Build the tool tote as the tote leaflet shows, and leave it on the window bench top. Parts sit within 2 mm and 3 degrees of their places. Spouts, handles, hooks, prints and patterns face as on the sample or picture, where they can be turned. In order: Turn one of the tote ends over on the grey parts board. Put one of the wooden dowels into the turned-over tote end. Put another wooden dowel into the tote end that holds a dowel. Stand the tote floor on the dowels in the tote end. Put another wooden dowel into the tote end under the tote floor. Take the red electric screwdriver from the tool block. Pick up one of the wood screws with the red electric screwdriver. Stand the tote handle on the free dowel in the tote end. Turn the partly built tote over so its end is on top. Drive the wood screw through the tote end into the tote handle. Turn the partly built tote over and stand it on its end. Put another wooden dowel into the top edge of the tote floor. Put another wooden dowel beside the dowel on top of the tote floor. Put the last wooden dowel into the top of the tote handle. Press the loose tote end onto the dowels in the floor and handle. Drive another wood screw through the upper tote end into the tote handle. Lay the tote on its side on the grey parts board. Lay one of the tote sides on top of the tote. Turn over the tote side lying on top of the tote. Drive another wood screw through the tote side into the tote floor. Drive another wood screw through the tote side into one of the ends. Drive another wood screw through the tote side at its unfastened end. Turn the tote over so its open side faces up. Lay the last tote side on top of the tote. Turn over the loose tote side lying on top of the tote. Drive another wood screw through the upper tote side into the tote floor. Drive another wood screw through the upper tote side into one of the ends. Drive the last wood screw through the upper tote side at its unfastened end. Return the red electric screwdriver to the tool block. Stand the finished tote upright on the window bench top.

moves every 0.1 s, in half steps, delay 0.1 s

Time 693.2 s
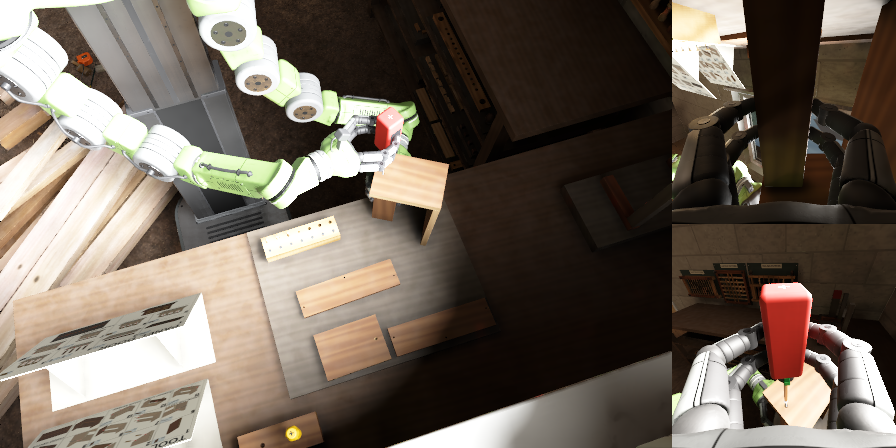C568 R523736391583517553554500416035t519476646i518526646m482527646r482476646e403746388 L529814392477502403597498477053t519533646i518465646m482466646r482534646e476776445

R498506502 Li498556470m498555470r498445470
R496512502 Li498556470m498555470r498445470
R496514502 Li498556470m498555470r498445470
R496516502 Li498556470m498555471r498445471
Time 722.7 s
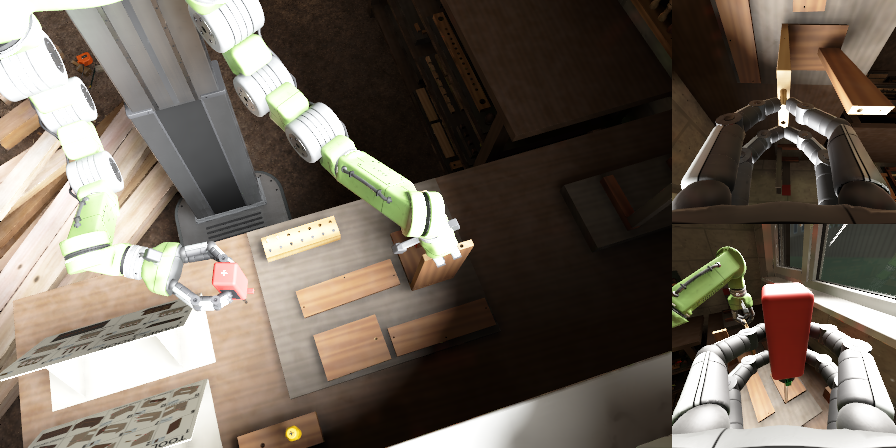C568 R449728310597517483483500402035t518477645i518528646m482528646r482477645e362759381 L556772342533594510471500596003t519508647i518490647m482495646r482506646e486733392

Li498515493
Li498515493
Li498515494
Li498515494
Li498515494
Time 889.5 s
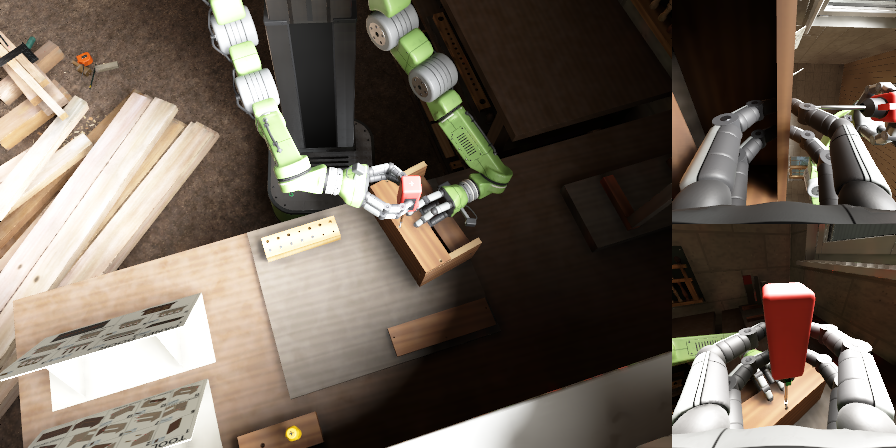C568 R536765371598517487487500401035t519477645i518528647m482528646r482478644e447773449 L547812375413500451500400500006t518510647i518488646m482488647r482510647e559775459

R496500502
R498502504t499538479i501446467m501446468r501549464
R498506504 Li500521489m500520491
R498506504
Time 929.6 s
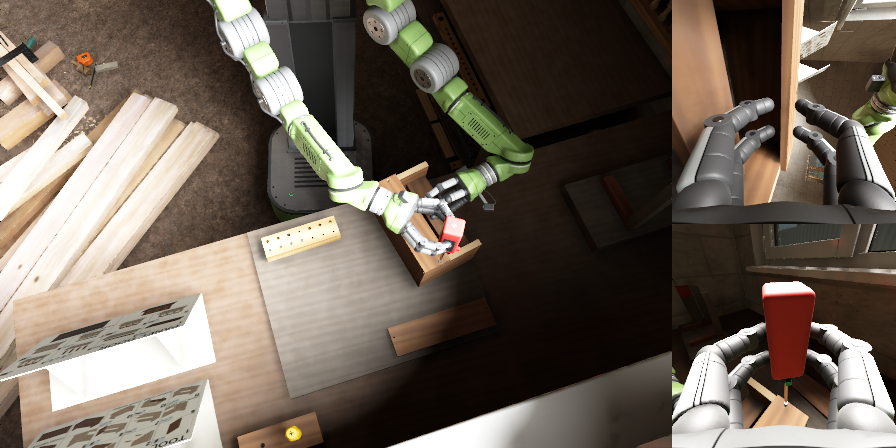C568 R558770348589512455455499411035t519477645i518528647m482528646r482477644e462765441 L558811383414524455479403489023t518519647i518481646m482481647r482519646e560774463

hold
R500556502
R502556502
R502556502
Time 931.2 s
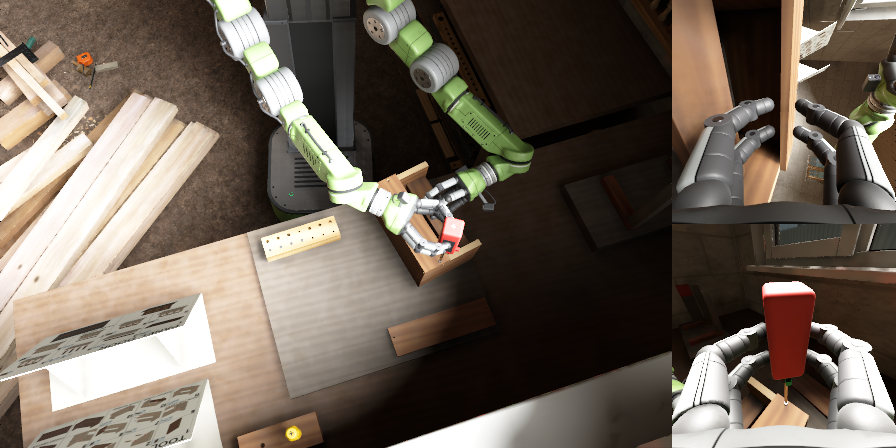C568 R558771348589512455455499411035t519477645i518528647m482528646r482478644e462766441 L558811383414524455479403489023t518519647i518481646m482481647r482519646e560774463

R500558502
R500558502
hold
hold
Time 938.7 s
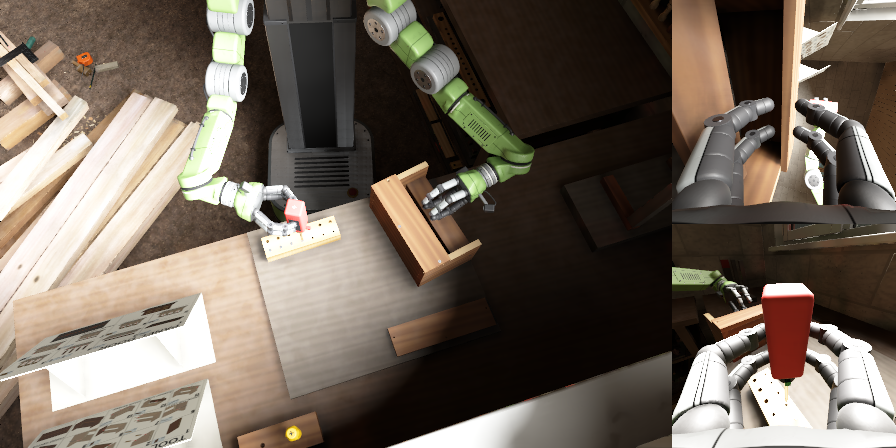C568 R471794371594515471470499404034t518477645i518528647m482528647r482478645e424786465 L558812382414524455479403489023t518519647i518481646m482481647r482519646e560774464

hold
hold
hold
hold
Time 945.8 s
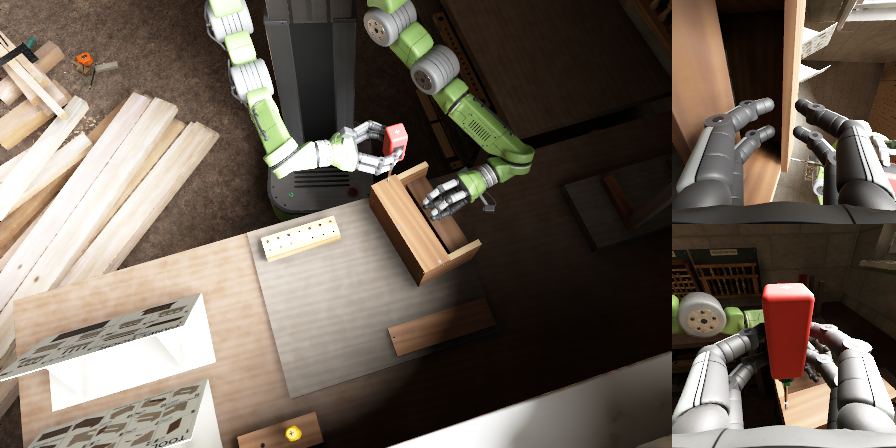C568 R529765402596516521521500402034t519478645i518528647m482528647r482477644e443777459 L558812382414524455479403489023t518519647i518481646m482481647r482519646e560774464

R498498504
R498500504
R496502504
R496504504
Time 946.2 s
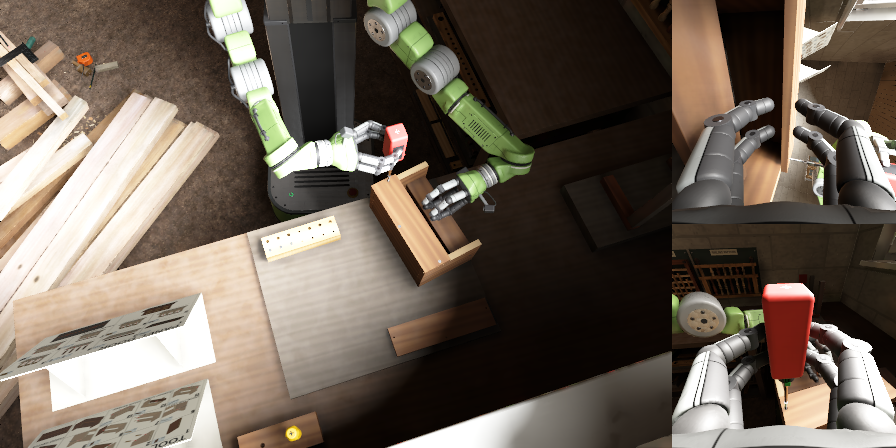C568 R529766403596516521521500402034t519478645i518528647m482528647r482477644e442777459 L558812382414524455479403489023t518519647i518481646m482481647r482519646e560774464

R496506504
R498506502
R498504502
hold
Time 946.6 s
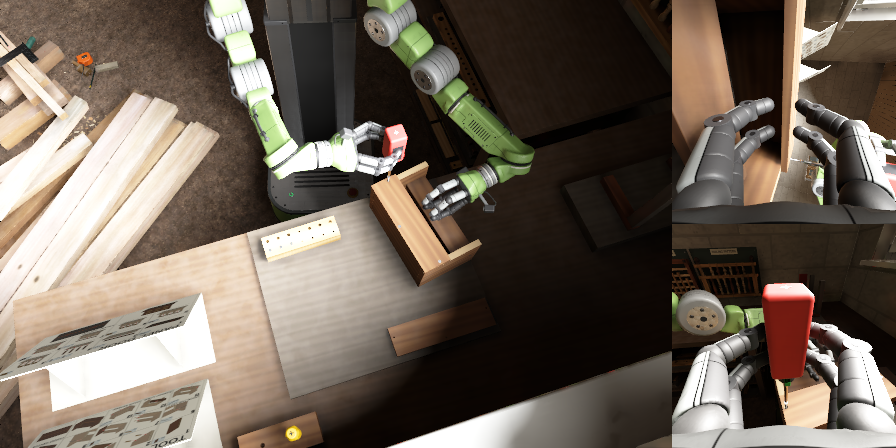C568 R529767403596516521521500402034t519478645i518528647m482528647r482477644e442777459 L558812382414524455479403489023t518519647i518481646m482481647r482519646e560774464

R498504502
R498504502
hold
hold
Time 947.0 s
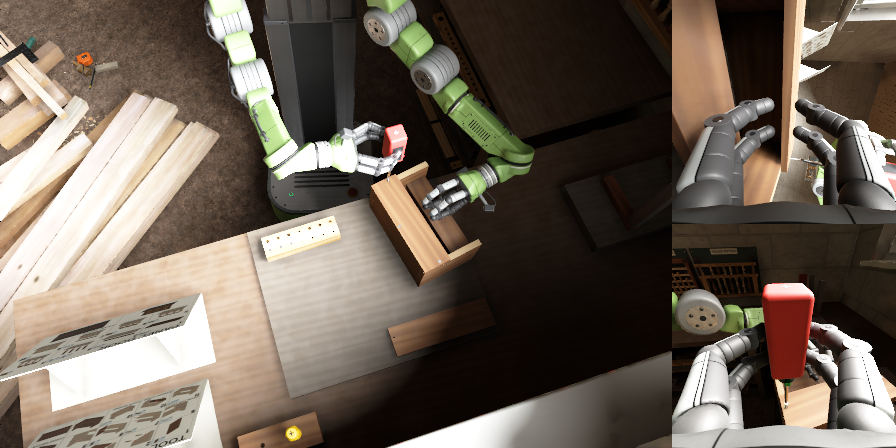C568 R529767403596516521521500402034t519478645i518528647m482528647r482478644e442777459 L558812382414524455479403489023t518519647i518481646m482481647r482519646e560774464

R498508504
R498512504
R498516504
R498518504
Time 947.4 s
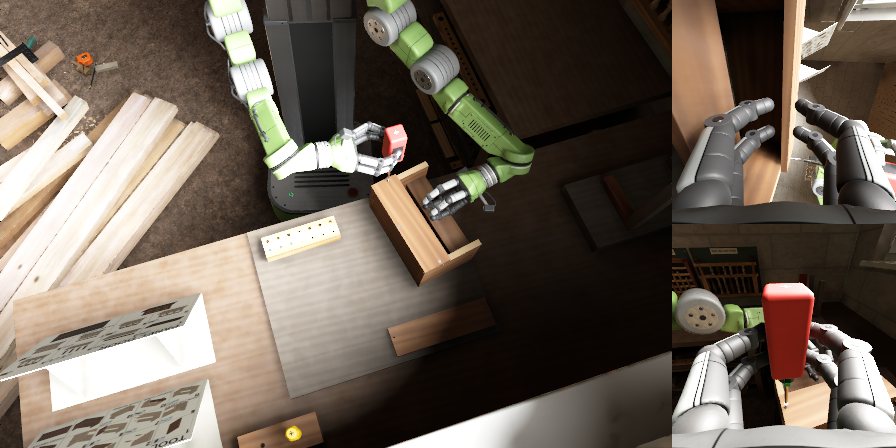C568 R529767403596516521521499402034t519478645i518528647m482528647r482478644e442777459 L558812382414524455479403489023t518519647i518481646m482481647r482519646e560774464

R498520502
R498522502
R500524502
R500524502t499537480i500445464m500446465r500548470
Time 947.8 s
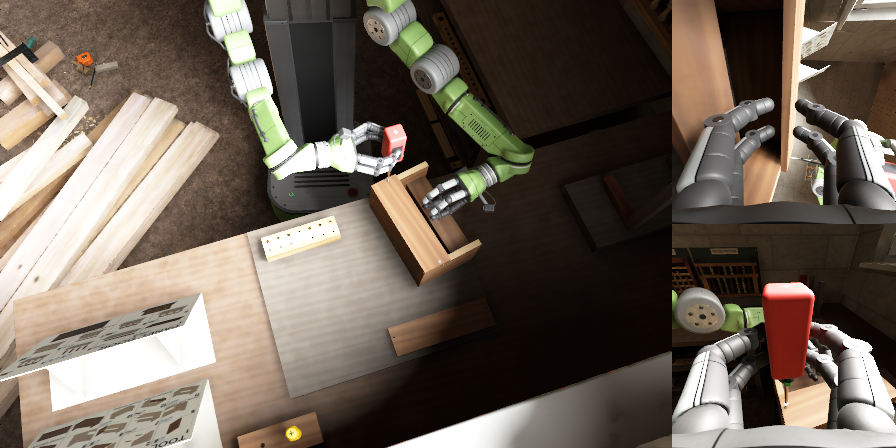C568 R529767403597515521522499402034t519478645i518528647m482528647r482478644e442777459 L558812382414524455479403489023t518519647i518481646m482481647r482519646e560774464

hold
R500526502
hold
hold
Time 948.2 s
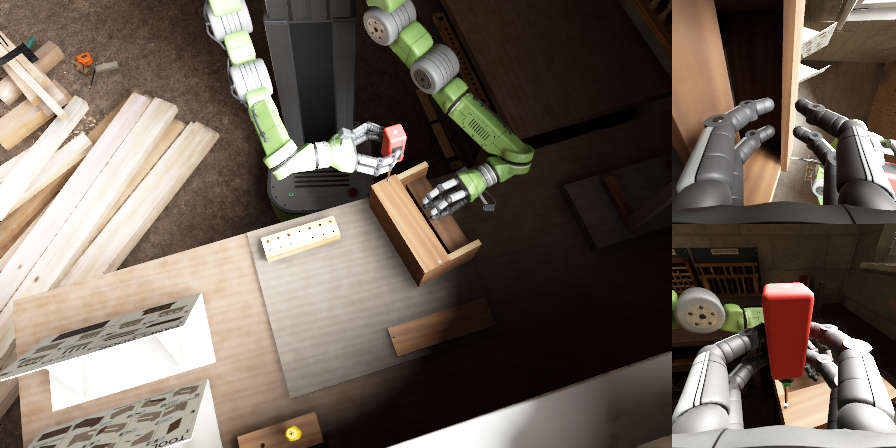C568 R529767403597515521522498402034t519477645i518528647m482528646r482478644e442777459 L558812383414524455479403489023t518519647i518481646m482481647r482519646e560774463

hold
hold
hold
hold
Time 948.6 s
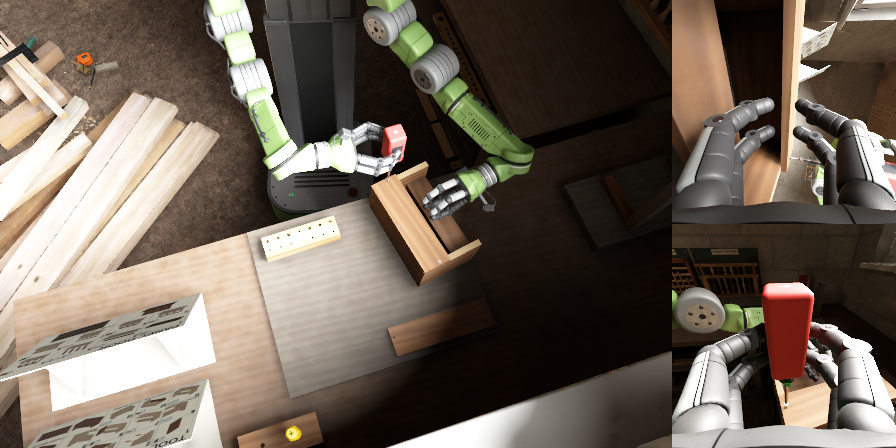C568 R529767403597515521522498402034t519477645i518528647m482528646r482478644e442777459 L558812382414524455479403489023t518519647i518481646m482481647r482519646e560774463

R500520500
R500516498
R502516500
R502516504
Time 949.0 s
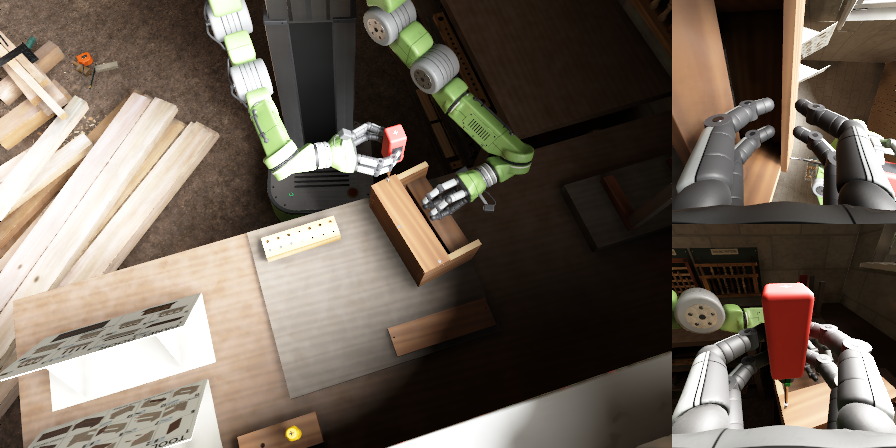C568 R529767402597515521522499402034t518477645i518528647m482528646r482478644e442777459 L558812382414524455479403489023t518519647i518481646m482481647r482519646e560774463

hold
R500516506
R498516508
R496518506
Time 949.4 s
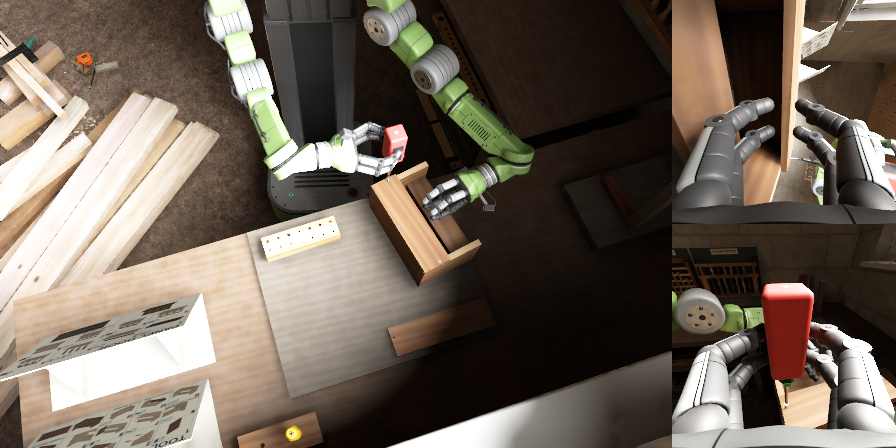C568 R529767403596515521522499402034t518477645i518528647m482528646r482478644e442777459 L558812382414524455479403489023t518519647i518481646m482481647r482519646e560774464

hold
R496518502
R496516500
R496516498
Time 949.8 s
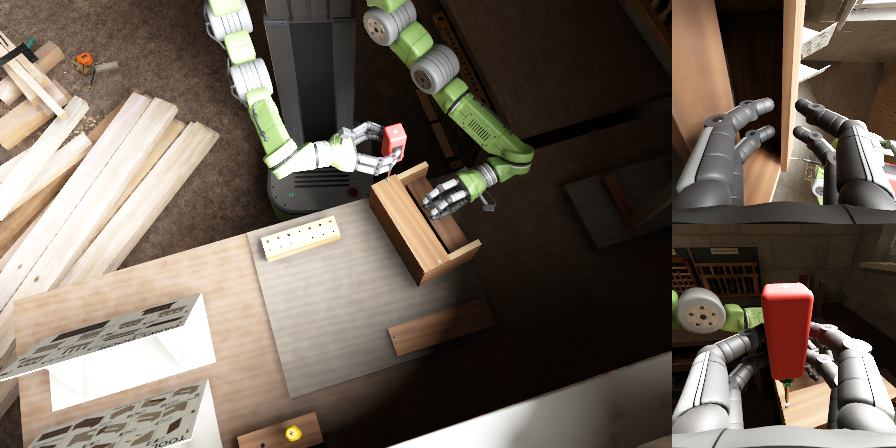C568 R529767403597515521521499402034t518477645i518528647m482528646r482478644e442778460 L558812382414524455479403489023t518519647i518481646m482481647r482519646e560774464

R500516500
R502518502
hold
hold
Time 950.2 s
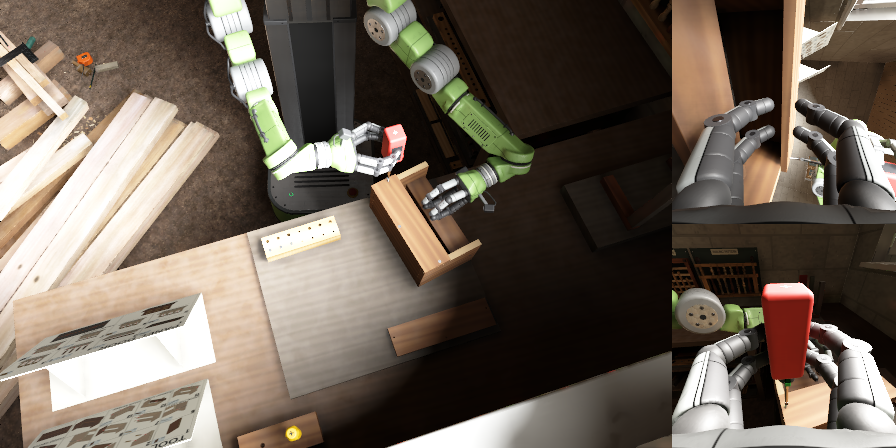C568 R529767403597515521522499402034t518477645i518528647m482528646r482478644e442777459 L558812382414524455479403489023t518519647i518481646m482481647r482519646e560774464

hold
hold
hold
R500516500
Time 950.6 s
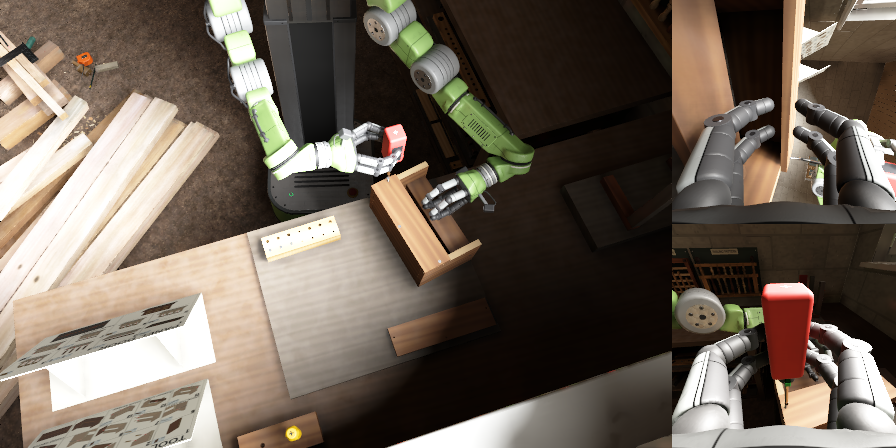C568 R529767403597515521522499402034t518477645i518528647m482528646r482478644e442777459 L558812382414524455479403489023t518519647i518481646m482481647r482519646e560774464

R500516496
hold
R502518500
R504518504
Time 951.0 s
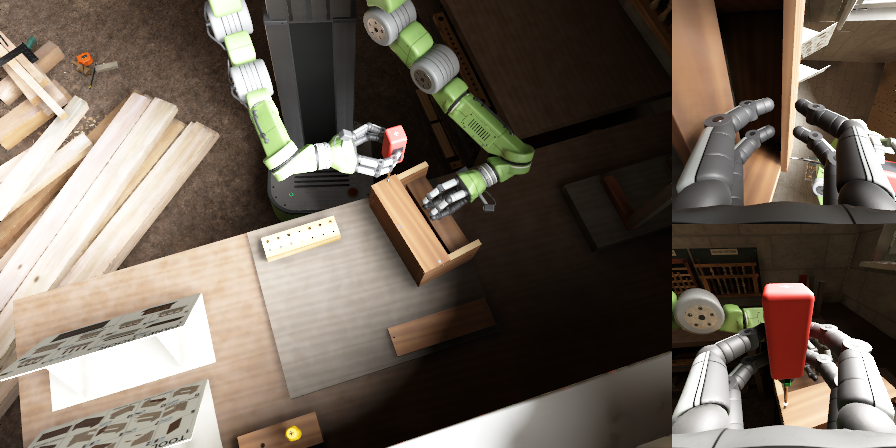C568 R529767402596515521522500402034t518477645i518528647m482528646r482477644e442777458 L558812382414524455479403489023t518519647i518481646m482481647r482519646e560774464

R504516506
R502516508
R500516508
R498516508
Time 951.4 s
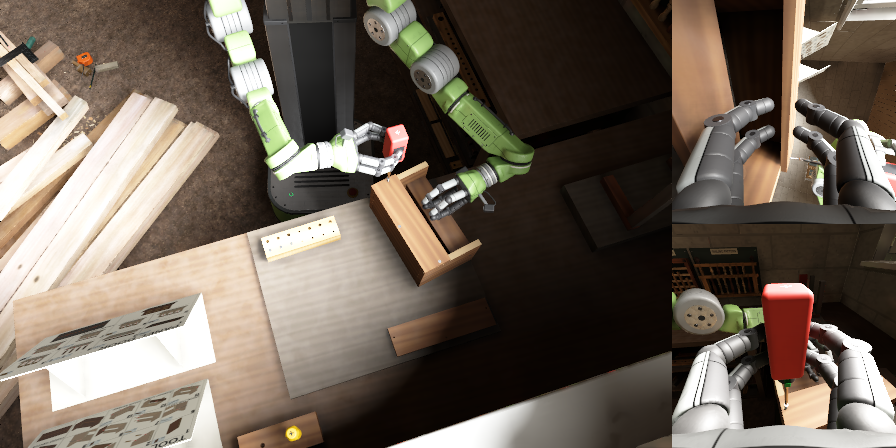C568 R530767403596516521522499402034t518477645i518528647m482528646r482478644e443777459 L558812382414524455479403489023t518519647i518481646m482481647r482519646e560774463

R496518508
R496518506
R494516504
R494516502
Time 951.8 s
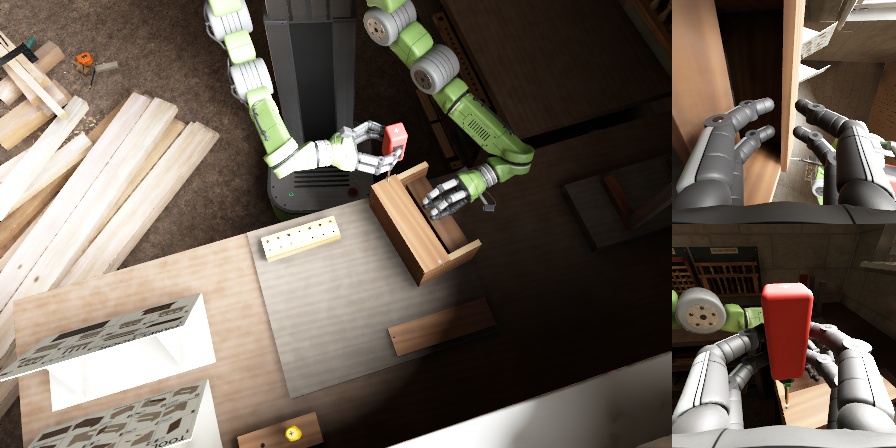C568 R529767404597516521521499402034t518477645i518528647m482528646r482478644e442778460 L558812382414524455479403489023t518519647i518481646m482481647r482519646e560774463

R494518502
R494518500
R494516498
R496516496
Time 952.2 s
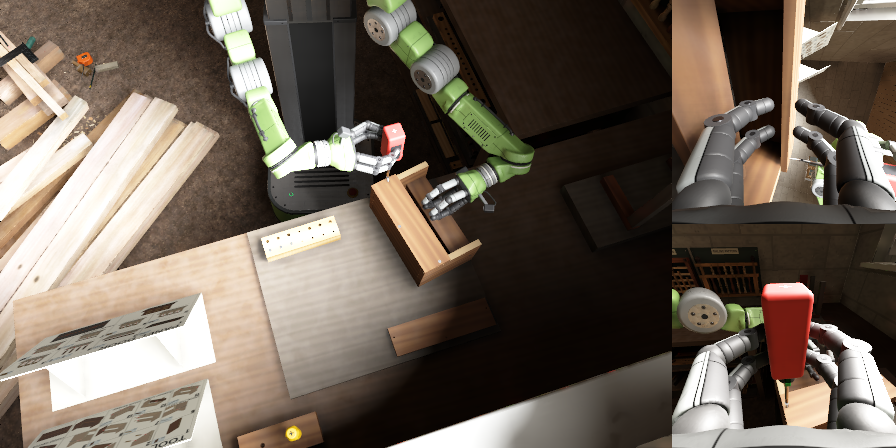C568 R528767404597515521522499402034t518477645i518528647m482528646r482478644e442778460 L558812382414524455479403489023t518519647i518481646m482481647r482519646e560774464

R498516496
R500518496
R502518498
R502516502
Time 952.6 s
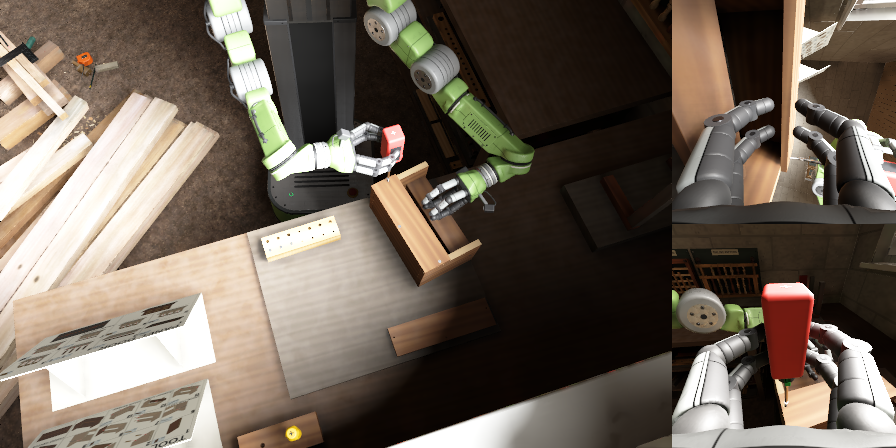C568 R528767403597515521522499402034t518477645i518528647m482528646r482477644e442777459 L558812382414524455479403489023t518519647i518481646m482481647r482519646e560774464

R502516506
R502516506
hold
hold
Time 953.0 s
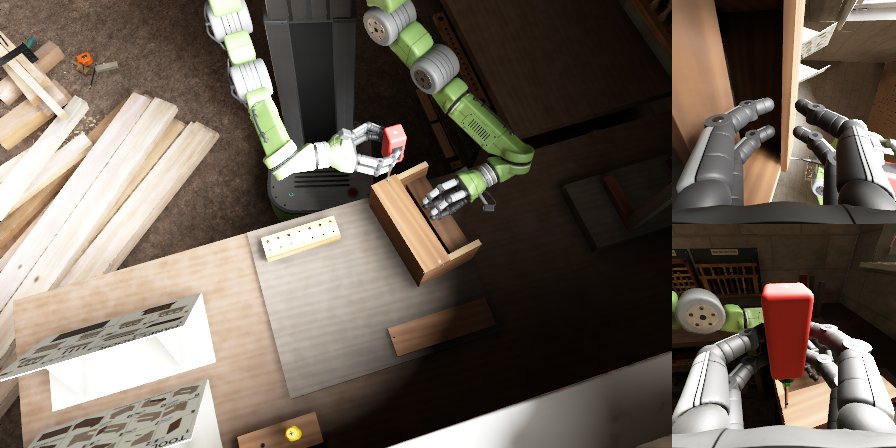C568 R529767403597515521522499402034t518477645i518528647m482528646r482477644e442777459 L558812382414524455479403489023t518519647i518481646m482481647r482519646e560774463

hold
hold
hold
hold
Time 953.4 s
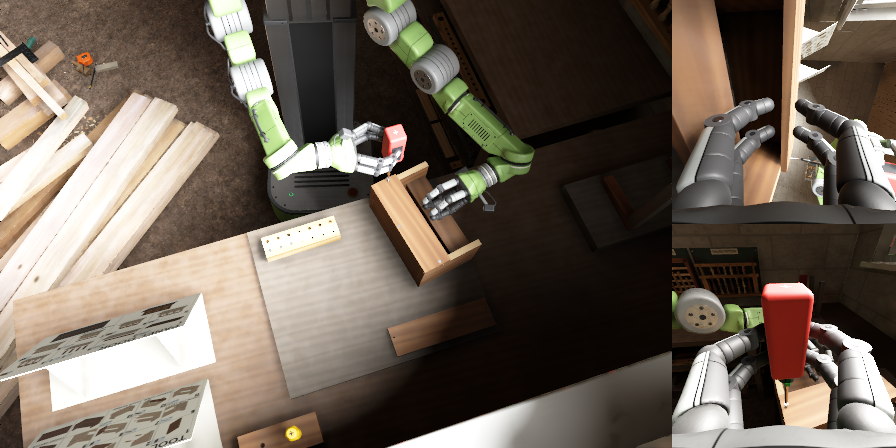C568 R529767403597515521522499402034t518477645i518528647m482528646r482477644e442777459 L558812382414524455479403489023t518519647i518481646m482481647r482519646e560774463

R498512502
R498508502
R500502502
R500496502
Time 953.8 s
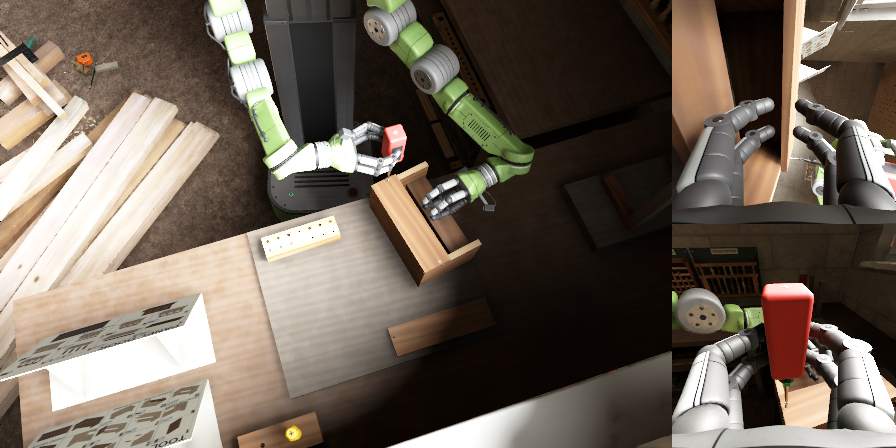C568 R529767403596516521522499402034t518477645i518528647m482528646r482477644e442777459 L558812382414524455479403489023t518519647i518481646m482481647r482519646e560774464

R498490504
R498484504
R498480504
R496480504
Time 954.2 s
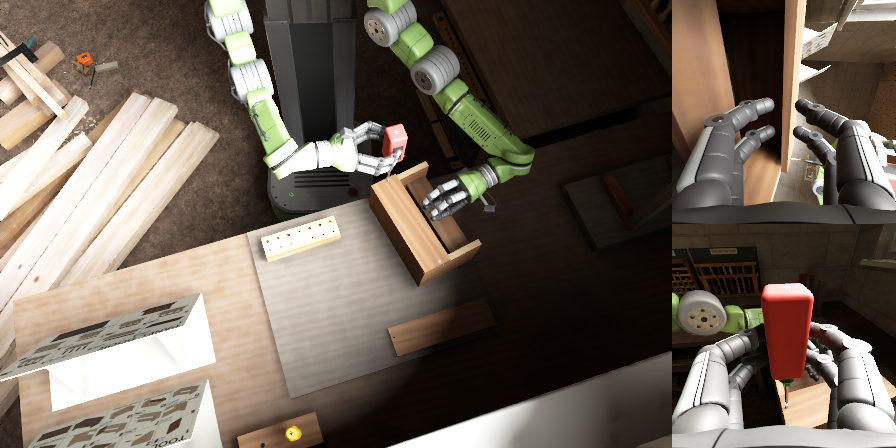C568 R529766402596516521521500402034t518477645i518528647m482528646r482477644e442777459 L558812382414524455479403489023t518519647i518481646m482481647r482519646e560774464

R496480504
R498480502
R498482502
R498486502
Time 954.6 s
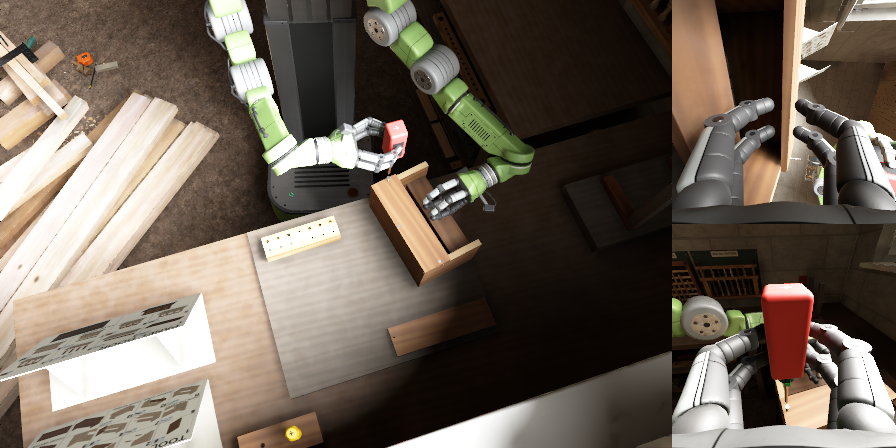C568 R529763403596516521521500402034t518477645i518528647m482528646r482477644e443776458 L558812382414524455479403489023t518519647i518481646m482481647r482519646e560774464

R498490502
hold
hold
hold
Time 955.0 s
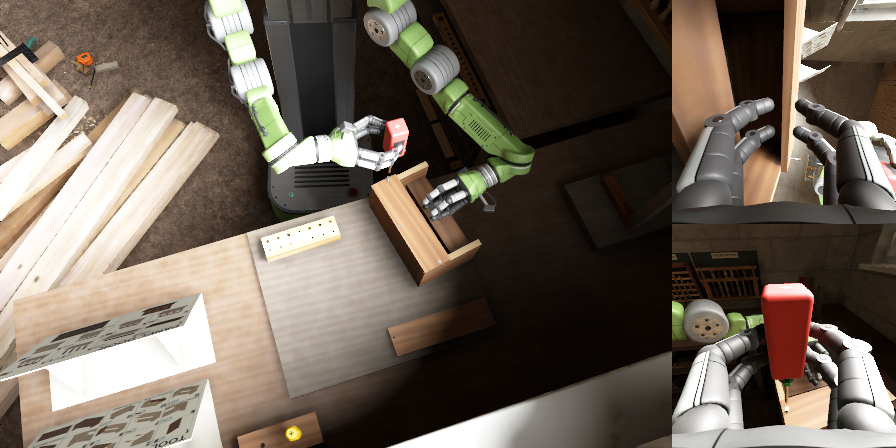C568 R529760403596516521521500402034t518477645i518528647m482528646r482477644e443775458 L558812382414524455479403489023t518519647i518481646m482481647r482519646e560774464

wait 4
R496500504
R494504506
R494510508
R494514508
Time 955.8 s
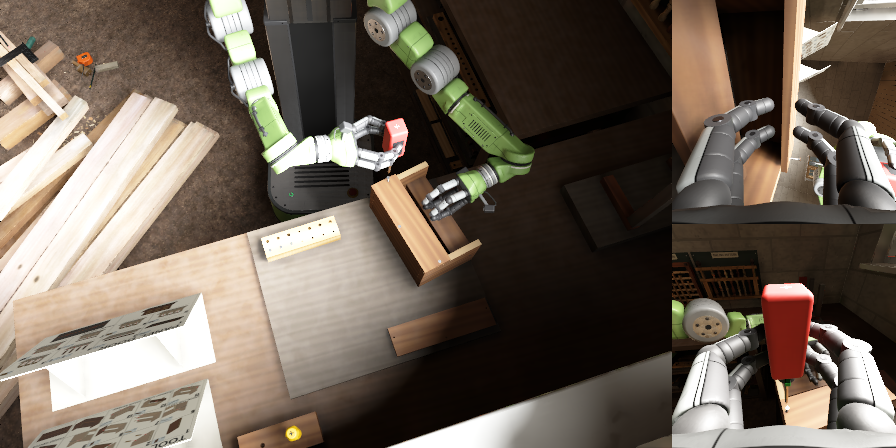C568 R529761403596516521521500402034t518477645i518528647m482528646r482477644e443775458 L558812382414524455479403489023t518519647i518481646m482481647r482519646e560774464

R494516508
R494516506
R494514506
R496510504
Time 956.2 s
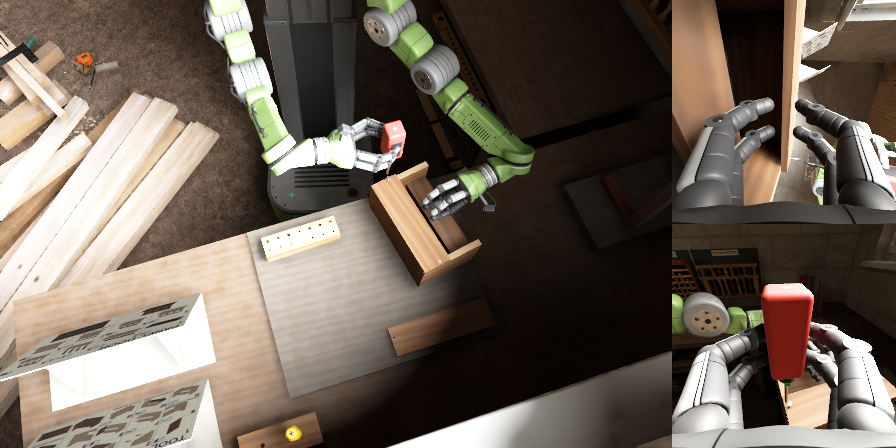C568 R528765404596516521521500402034t518477645i518528647m482528646r482477644e442777460 L558812382414524455479403489023t518519647i518481646m482481647r482519646e560774464

R498508502
R498508502
R498506504
R496504504
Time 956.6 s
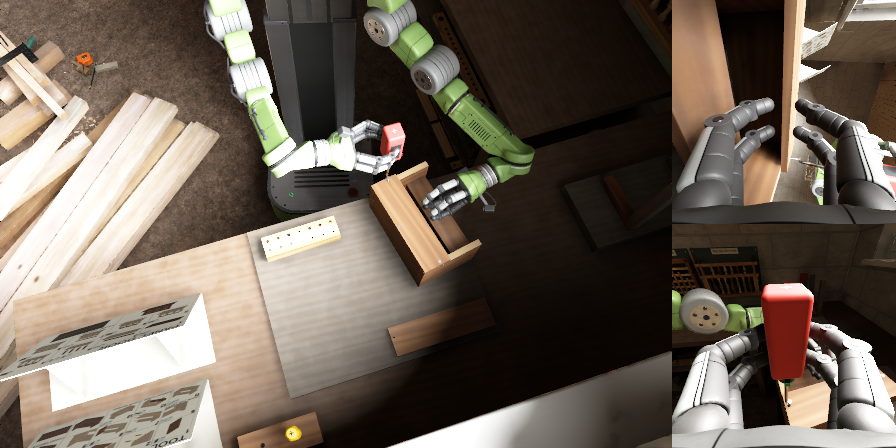C568 R528768404596516521521500402034t518477645i518528647m482528646r482477644e442778461 L558812382414524455479403489023t518519647i518481646m482481647r482519646e560774464

hold
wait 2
R498496502
R500496502
R500498500
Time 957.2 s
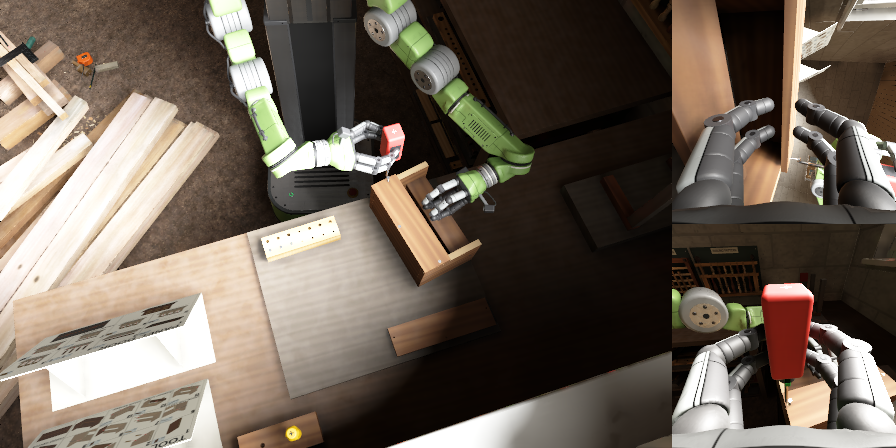C568 R528768404596516521521500402034t518477645i518528647m482528646r482477644e441778461 L558812382414524455479403489023t518519647i518481646m482481647r482519646e560774464

R500498500
R502498500
R502496500i500445465r500549468
R502496500
